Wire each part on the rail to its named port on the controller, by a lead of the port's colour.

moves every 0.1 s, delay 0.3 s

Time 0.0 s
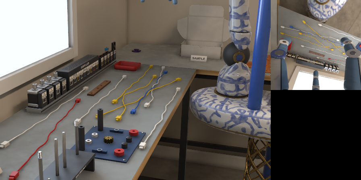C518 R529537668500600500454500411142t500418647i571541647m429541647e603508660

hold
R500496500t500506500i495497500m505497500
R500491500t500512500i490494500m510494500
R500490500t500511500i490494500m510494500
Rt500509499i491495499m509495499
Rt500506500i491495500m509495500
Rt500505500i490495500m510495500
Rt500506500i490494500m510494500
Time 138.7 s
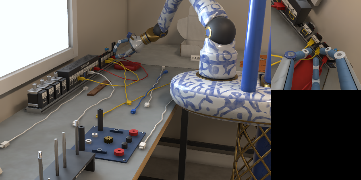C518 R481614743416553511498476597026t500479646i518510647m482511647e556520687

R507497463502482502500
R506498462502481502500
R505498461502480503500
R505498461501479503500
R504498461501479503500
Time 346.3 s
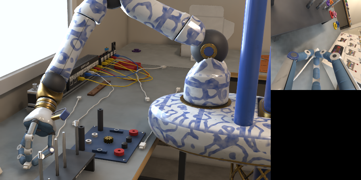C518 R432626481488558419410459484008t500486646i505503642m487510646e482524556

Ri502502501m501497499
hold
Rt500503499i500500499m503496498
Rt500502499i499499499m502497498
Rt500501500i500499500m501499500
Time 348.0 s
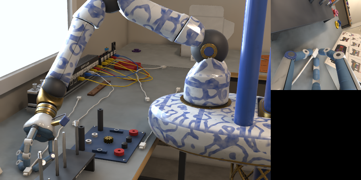C518 R432629480487558419410459485022t500481645i515508645m483512646e481527556

R503479518500501500500t500501500i502501501m501500500
R503471521498505500500i503502501m501499500
R503464523497508501500
R504456525496512501500
R504453526495515501500e535464522
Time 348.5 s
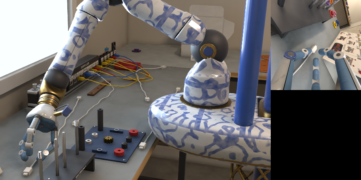C518 R433622486486558420410459486025t500478647i515509646m481512647e484522558

R504457526495517501500
R504465526495517502500
R505479526497518502500
R506490527498519501500
R506497528499519500500
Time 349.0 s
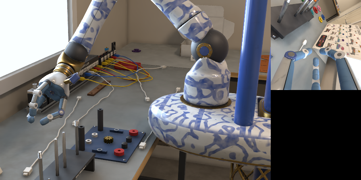C518 R435600499464551422411457513026t500479647i517510646m481511647e500504567

R505499528500519500500
R505500528500520500500
R505500528500520500500
R505500527500520500500
R504500528500520500500
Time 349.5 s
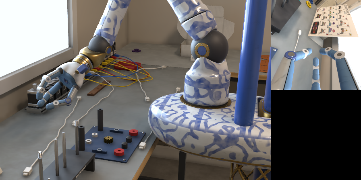C518 R437596514439549437421456542026t500479647i518510646m481511647e512495569

R498500528500520500500
R491500529500520500500
R487500529500520500500
R487500528500520500500
R490499527501520500500
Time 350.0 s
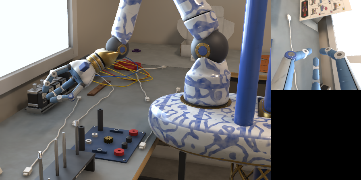C518 R438596529421549462440457568026t500479647i517510646m481511647e517490564

R492499527501520500500
R495499526500520500500
R497500526500520500500
R499500525500520500500
R502499525500521500500
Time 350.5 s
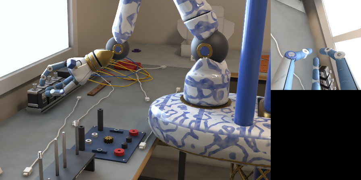C518 R433596545413549492467456584026t500479647i517510646m481511647e516490560

R505499525500521500500
R507500525500520500500
R510500525500520500500
R512500526500520501500
R515500526500520500500
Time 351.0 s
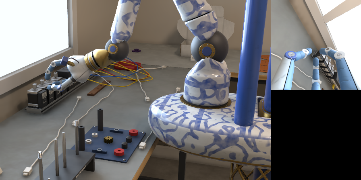C518 R434596560416549523499457590026t500479647i517510646m481511647e515489555

R517500527500520500500
R519500527500520500500
R520500528501521500500
R516500528501521500500
R510500527500520500500
